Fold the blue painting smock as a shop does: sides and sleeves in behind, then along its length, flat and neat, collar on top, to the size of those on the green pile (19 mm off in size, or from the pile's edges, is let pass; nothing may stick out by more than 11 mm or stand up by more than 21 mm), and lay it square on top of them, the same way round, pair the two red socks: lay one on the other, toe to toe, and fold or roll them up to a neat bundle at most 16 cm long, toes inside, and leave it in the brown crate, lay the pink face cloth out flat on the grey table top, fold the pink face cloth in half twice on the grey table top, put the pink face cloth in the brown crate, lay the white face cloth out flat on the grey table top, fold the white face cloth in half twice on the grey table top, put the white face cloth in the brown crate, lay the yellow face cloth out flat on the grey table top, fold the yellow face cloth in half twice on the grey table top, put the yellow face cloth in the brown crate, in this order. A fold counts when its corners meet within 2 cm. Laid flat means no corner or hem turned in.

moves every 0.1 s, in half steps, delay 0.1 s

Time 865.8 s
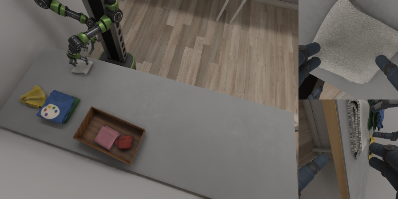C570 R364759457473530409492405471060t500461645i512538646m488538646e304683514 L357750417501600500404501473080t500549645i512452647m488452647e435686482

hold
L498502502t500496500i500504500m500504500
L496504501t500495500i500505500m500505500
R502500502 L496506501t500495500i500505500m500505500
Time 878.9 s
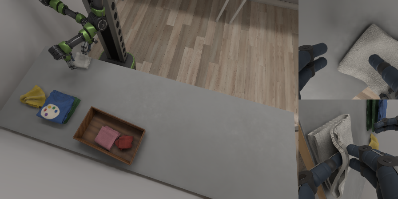C570 R362749444469541414487409462002t500487646i512506648m488507648e304683522 L346742412501600501470500595060t500539646i512462647m488462647e412681457

R504498487505506497500 L497498491
R506498487504504499500 L497498491
R504498487504504499500 L497498491
R504498487506506499500 L499500492
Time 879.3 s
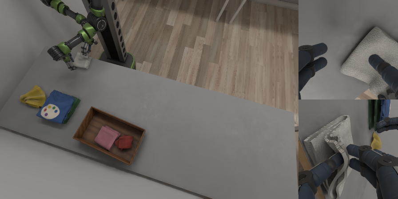C570 R363748441467544416484410459002t500487646i512506648m488507648e307683522 L346742410501600500470500595060t500539646i512462647m488462647e410680456

R504498487506506499500 L499500492
hold
hold
L500498500
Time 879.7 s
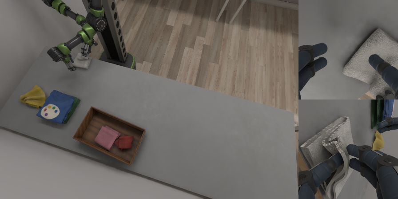C570 R363748439465546419482411457002t500487646i512506648m488507648e310684521 L346742409501600501470500595060t500539646i512462647m488462647e410680455

hold
L500498502
L502498502
R500496498502500498500 L516498499500492502500
R501492494505500497500 L538498494500484502500
R499488492507500497500 L553496489500478500500
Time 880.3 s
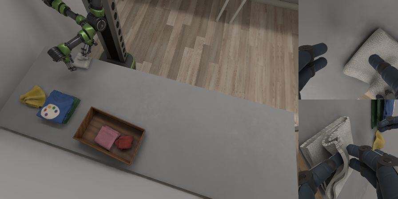C570 R363748439465548419481412456002t500487646i512506648m488507648e310684522 L348742408500600500466500594060t500539646i512462647m488462647e412681456

R499486492507500497500 L559496488500476500500
R499486492507500497500 L559496488500476500500
R499486492507500495500 L559496488498474500500
R497486491509502497500 L559496488498474500500
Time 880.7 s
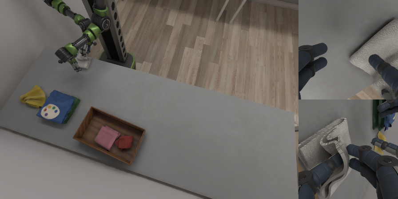C570 R363746437466551421480414453002t500487646i512506647m488507648e310684522 L357742406500600501454499589060t500539646i512462647m488462647e417682458

R498484489509500497500 L559496488500474500500
R498484487507500497500 L557498489500478500500
R498484487507500497500 L552498491500478498500
R496484485507500495500 L550498492500480498500
